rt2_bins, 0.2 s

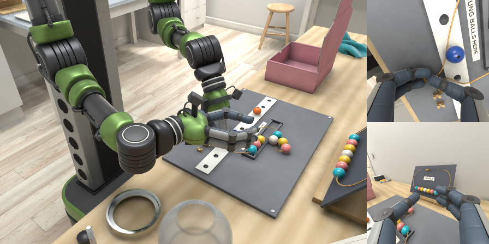R 634 -136 150, 81 59 0, 59 -81 0, 30, tips 0 -24 146, 12 23 147, -12 23 147. L 501 -45 2, 0 0 -100, 91 -41 0, 0, tips 0 7 128, 12 -5 129, -12 -11 132. Base. Camera 825 -615 523, -49 65 -59, 80 60 0

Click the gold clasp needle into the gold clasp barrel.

0 128 128 128 128 128 128 195 128 128 128 128 128 128 128 128 128 128 128 133 127 128 129 251 128 130 128 128 127 127 128 124 129 128 128 128
